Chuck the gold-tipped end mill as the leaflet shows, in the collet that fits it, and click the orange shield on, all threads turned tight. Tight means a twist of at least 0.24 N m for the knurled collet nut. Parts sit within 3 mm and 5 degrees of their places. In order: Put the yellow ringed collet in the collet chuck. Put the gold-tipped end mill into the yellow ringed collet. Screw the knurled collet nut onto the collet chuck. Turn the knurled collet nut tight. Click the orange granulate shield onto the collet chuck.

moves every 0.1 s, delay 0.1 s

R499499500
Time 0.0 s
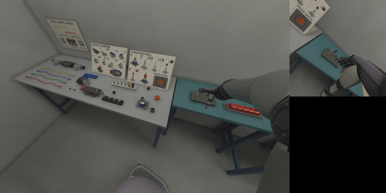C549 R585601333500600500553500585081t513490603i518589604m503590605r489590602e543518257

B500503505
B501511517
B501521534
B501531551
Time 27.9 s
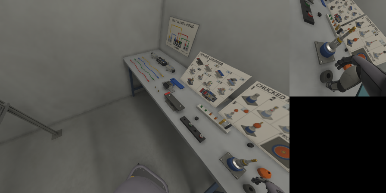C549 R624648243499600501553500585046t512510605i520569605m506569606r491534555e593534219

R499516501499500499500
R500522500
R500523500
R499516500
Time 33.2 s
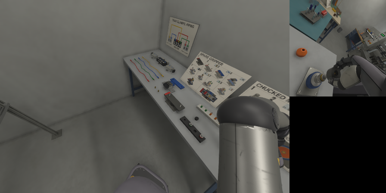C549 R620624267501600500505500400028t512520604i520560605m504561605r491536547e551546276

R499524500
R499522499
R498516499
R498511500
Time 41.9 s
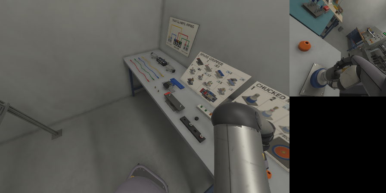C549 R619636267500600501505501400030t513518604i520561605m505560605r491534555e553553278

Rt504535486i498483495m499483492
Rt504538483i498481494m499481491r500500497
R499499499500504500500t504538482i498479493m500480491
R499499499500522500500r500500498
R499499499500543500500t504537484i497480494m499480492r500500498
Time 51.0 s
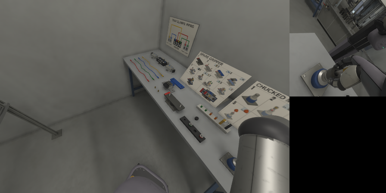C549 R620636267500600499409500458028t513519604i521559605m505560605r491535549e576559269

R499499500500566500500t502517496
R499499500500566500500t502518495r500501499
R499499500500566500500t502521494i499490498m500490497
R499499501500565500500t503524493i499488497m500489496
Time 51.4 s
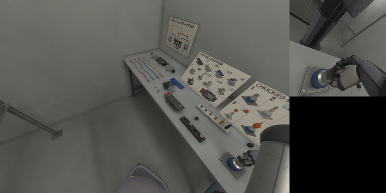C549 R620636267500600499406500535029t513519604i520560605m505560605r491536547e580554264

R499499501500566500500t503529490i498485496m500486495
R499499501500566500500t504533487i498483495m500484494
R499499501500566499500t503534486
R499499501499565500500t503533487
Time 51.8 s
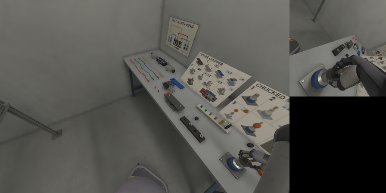C549 R620636267499600500459500591028t513519604i521559605m505559605r491536547e577545263

R499498500499565500500t503532487i497485495
R499499500500565500500t503529489i497486496m500487495
R500499500500565499500t503526492i498488497m500489496
R500499500500565499500t503523493i498490497m500490497
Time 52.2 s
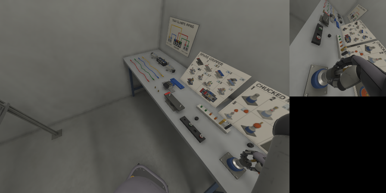C549 R620636267499600500535500594028t513518604i520559605m505559605r491536547e567538265

R500499500499565500500t503521494m500491497e463486510
R499499500499566500500t502520495i498491498
R499499500499566500500t501519495i499492498m500492497
R499499500500554499500t502521494i499491498m500491497
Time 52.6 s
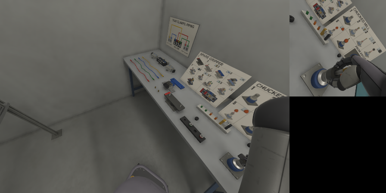C549 R620636267499600500591501541029t514518605i520559605m505559605r491536547e555534269

R498499500500533499500t502525492i499489497m499490496
Rt503529490i498486496m499487495
Rt503527491i498487497
Rt503523493i498489497m500489496
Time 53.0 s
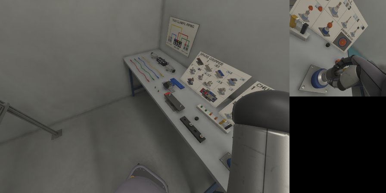C549 R620636267500600501600500503028t513519604i520559605m505560605r491536547e550535270

Rm500489497
Rt501512498i499494499m500494499
Rt499500500i500499500m500499500
Rt500499500i500501500m500501500
Rt500498500i500503500m500503500
Rt500497500i500504500m500504500
Rt500496500i500505500m500505500r500499502
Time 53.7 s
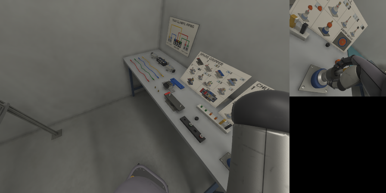C549 R620636267500600500600500504035t513516605i520563606m505563605r491536547e550535270

Ri500503500m500502500r500498505
Rr500498506
Rm501500500r500499505
Rr500500504
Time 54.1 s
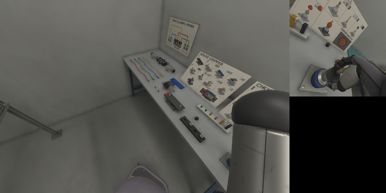C549 R620636267500600500600500504040t513513605i520565605m505565605r491534553e550535270

R500499500500489500500
R500499500500468500500
R500499499500449500500t500501500
R499499499500439500500
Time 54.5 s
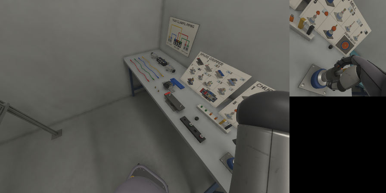C549 R620636267500600500594500533040t513512605i520565605m506565605r491534555e555534269

R499500499500436501500
R499500500501436501500e542505481
R499500500501436501500
R498499499501436500500
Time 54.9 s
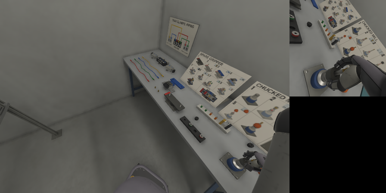C549 R620636267499600500546500589040t513513605i520565605m506565605r491534555e568536263

R498499499500436500500
R499499499500436500500
R499499499500436500500
R499499499500436500500
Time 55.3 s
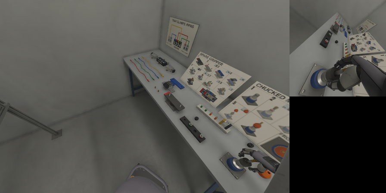C549 R620636267500600500470500596040t513513605i520565605m506565605r491534555e578542260

R499499499500436500500
R499500500500436501500
R499500500500436501500
R499500500500436500500
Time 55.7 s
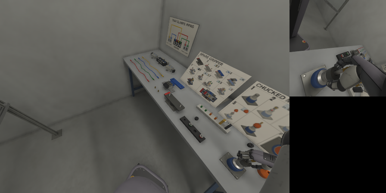C549 R620636267499600499412500548040t513513605i520565605m506565605r491534555e581551261

R498499500500437500500
R498499500500437500500
R498499500500436500500
R499499500500436500500
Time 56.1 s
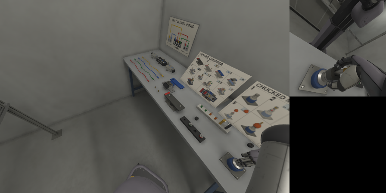C549 R619636267500600499404500473040t513513605i520565605m506565605r491534555e578557266

R499499500500436500500
R499499500500436500500e462501525
R498499500500436500500
R498499500500436500500
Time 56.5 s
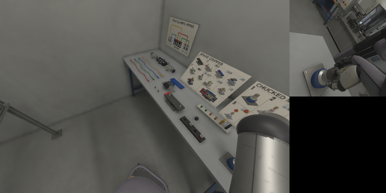C549 R620636267500600500441500419040t513513605i520565605m506565605r491534555e570558272

R498498500500444500500
R498498499500459499500
R499498499500476499500
R499499499
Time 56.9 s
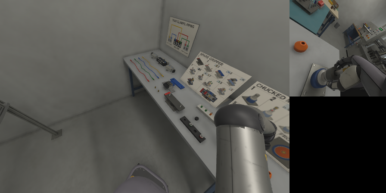C549 R620636267500600500502500400040t513513605i520565605m506565605r491534555e554554278

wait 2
R499499500
hold
Rt500505500i500494500m500495500
hold
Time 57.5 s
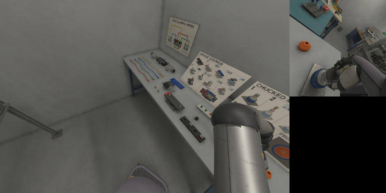C549 R620636267501600500505500400040t513513605i520565605m506565605r491534555e553554278

Rt500505500i500494500m500495500
Rt499500500m500497500
Rt501515496i499492498m499493497r500500499
Rt503531489i498485495m499486494r500500498
Rt505540482i497480493m499481492
Rr500500498
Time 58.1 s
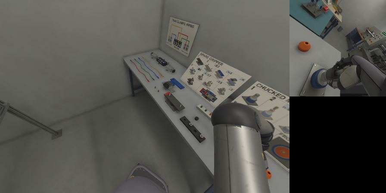C549 R620636267501600500505500400028t513519604i520559605m505559605r491534554e553554278

R499499499501511500500t504539482i497479493m500481492r500500498
R499499499501532500500t504537483m500482493r500500498
R499499499501552500500t503533487i498482495m500484494r500500498
R499499500500563500500t503528490i498485496m500487495r500500498
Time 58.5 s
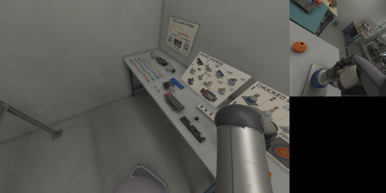C549 R620636267501600500475501403028t512519604i521559605m505559605r491534551e560556277

R499499500500566500500t503524493i498488497m500489497r500500498
R498499500500566500500t503520494i498490497m500491497r500501498
R499499500501566500500t503517496i498491498m500492498r500501498
R499499500501566500500t503514497i498492498m500493498r500501498e530494477
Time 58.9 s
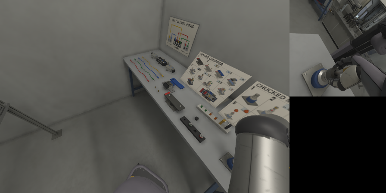C549 R619636267501600499414501449029t512518604i521559605m506560605r491535549e573559270

R499499500501566500500t503515497
R499499500501566500500t504519495i498490498m499491497r500501499
R499499500501566499500t504526492i498487497m499488496
R499499500500566499500t504528490i498485496m499487495
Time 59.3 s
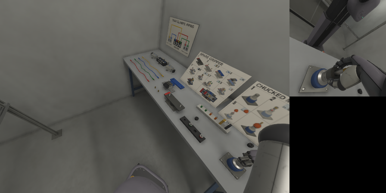C549 R619636267501600500403501525029t512518604i521559606m505560605r491536547e579555264

R499499500500566500500t504529490m500486495
R499499500500565500500
R499499500501565500500t504528490m500487495
R499499500500565499500t504526491i497486496m500488496
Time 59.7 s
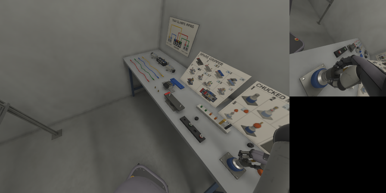C549 R620636267501600499450501587028t512519604i521559605m505559605r491536547e578547262

R499499500500566499500t503523493i497487497m500489497
R499499500500565500500t503521494i497488497m500490497
R499499500500565500500t503520494i498489497m500491497
R499499500500565500500t503519495i498490497
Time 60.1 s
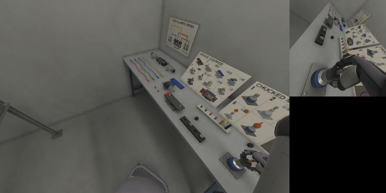C549 R620636267500600499526501597029t513518604i520559606m505559605r491536547e570539264

R499499500500566499500t502518495m500492497
R499499500500566499500t502521494i498489497m499491497e463487511
R499499500500566499500t502524493i498488497m499490497
R499499500500565500500t503527491i498486496m500488496
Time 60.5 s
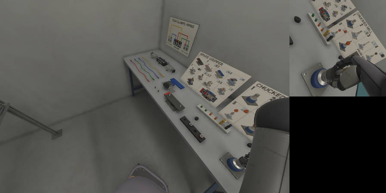C549 R620637267500600499587500549029t513518604i520559605m505559605r491536547e558535268

R498499499500554500500t503529490i498485495
R498499500500533500500t503528490
Ri498485496
hold
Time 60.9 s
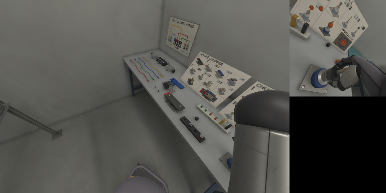C549 R619637267500600500600500503028t513519604i520559605m506560605r491536547e550535270

hold
Rt502520494i499488497m499490497
Rt501507499i500496499m500496499
Rt500499500i500501500m500501500
Rt500498500i499502500m501502500
Rt500497500i499503500m500503500
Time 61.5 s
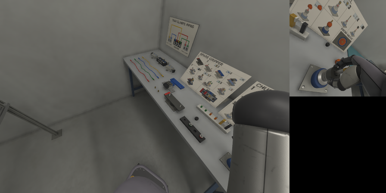C549 R620637267500600500600500503031t512517604i521561605m505561606r491536547e550535270

Rt500496500i499504500m500504500
Rt500496500i500505500m500505500r500499504
Ri500502500m500502500
R499499499500497500500t500499500r500499504
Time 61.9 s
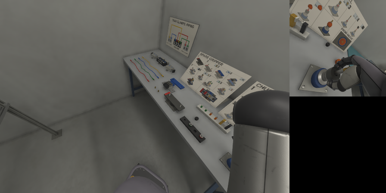C549 R620637267500600500600500503040t512513604i520566606m505566606r491536549e550535270

R500499499500482500500r500499504
R500499500500465500500r500499504
R500499500500452500500
R499500500500447500500e531499486
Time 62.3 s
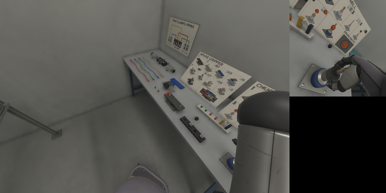C549 R620636267500600499596501528041t512513604i520566606m505566606r491534554e556534268

R498500500500446500500
R498500500500446500500
R498499500500447500500
R499499499500449501500r500500501e530510487
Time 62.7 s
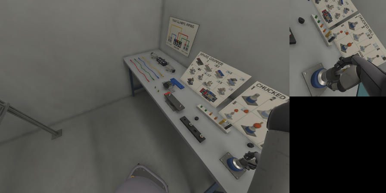C549 R620636267501600499560501580041t512513604i520566606m505566606r491534555e567534262

R499499499500459501500
R499500499500471501500
R499500500501485501500
hold
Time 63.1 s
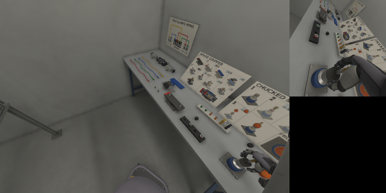C549 R619637267500600499517501598041t512513604i520566606m505566606r491534556e573537260

hold
R499499500500500500500
hold
Rt500504500i500495500m500495500
Rt500511500i500490500m500494500
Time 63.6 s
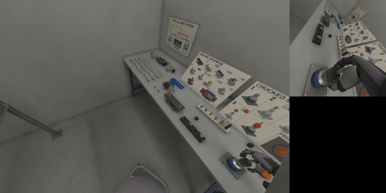C549 R620636267500600500514500599040t512513604i520565606m505566606r491534556e574537260

Ri500495500m500494500
Rt500501500i500499500m500494500
Rt501507498i499494498m500496498r500500499
Rt503523493i499485496m499489495r500500498
Rt504536485i498480493m499483492
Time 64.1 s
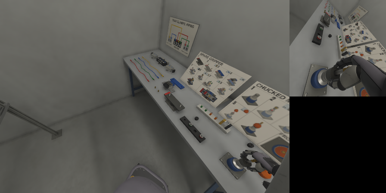C549 R620637267500600500514500599030t512518604i520560605m505560605r491534555e573537260

Rr500500498
R499499500500503500500t505536485i497480494m500483494r500500498
R499499501500519500500t505536484m500483493r500500498
R499499501500538500500t505537483i497479493r500500498
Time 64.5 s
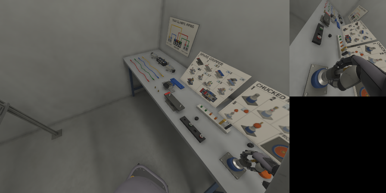C549 R620637267499600500520500598028t512519604i521559605m505559605r491534552e573537260

R499499501499552499500t505536484i497480493r500500498
R499499501499557499500t505535485r500500498
R499499500499559500500t506532487i497482494m500485494r500500498e462495519
R500499500500559500500t507531488i497484495r500501498
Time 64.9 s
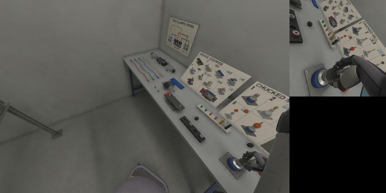C549 R620637267499600499574501567028t508519604i521558605m505559605r491534550e563534265

R499499500500559500500t509530489i497485496m499486495r500501498
R499499500500556499500t510529490m499487495r500501498
R498499500500540500500t513528490i497486496
Rt514527491r500501499
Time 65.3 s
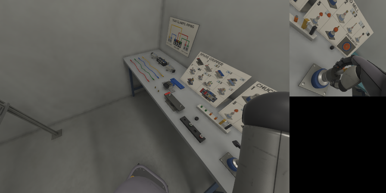C549 R620637267499600500600501509027t505519604i521558605m506560605r491535548e552534269

R499499498t515526491i497487496
Rt516526491
R499499498499501500500
hold
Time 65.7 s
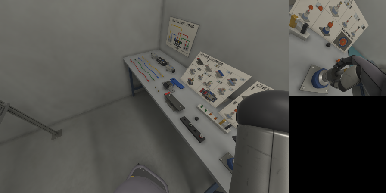C549 R620637267499600500600501504028t506519604i521558605m506561605r491536547e551534269

Rt516527491
Rt513520495i497490498m499489497
Rt504507499i499497499m499496499
Rt499499500i500501500m500501500
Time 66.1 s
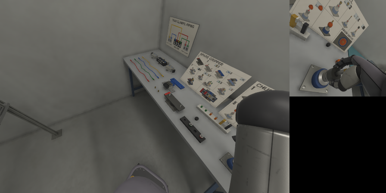C549 R620637267499600500600501504029t507518604i521558605m506561605r491536547e551534270

R499499498t499498500i500502500m500502500
Rt500497500i500502500m500503500
Rt500496500i500503500m500504500
Rt503494500i499506500m500505500r500499504
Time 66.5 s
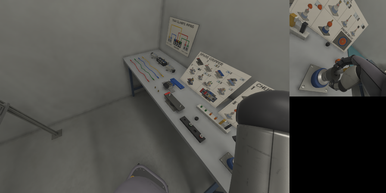C549 R620637267499600499600501503035t506515604i521562606m506564605r491536547e551534270

Rt504497500m500501500
Rt505499501i499502500r500499504
Rr500499504
Rt502501500r500499504
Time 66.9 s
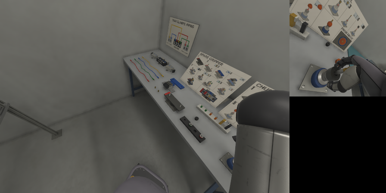C549 R620637267499600499600501503041t511512605i520566606m506566605r491535552e551534270

hold
hold
R499490500t501493500i500507500m499508500r500500501
R499479500
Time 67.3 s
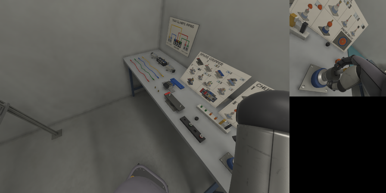C549 R620636267499600499600501503043t512512604i520567606m506567605r491534555e551534269

R499464500
R499455499500499500500t500497500
R502451499500496500500
R505453498500491500500
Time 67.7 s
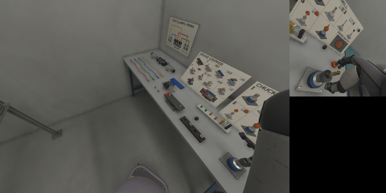C549 R620623267499600500600501504054t512506604i520573606m505573605r491534555e549522259

R512465497500486500500
R519477495500481500500
R525489494500479500500
R528495493500478500500
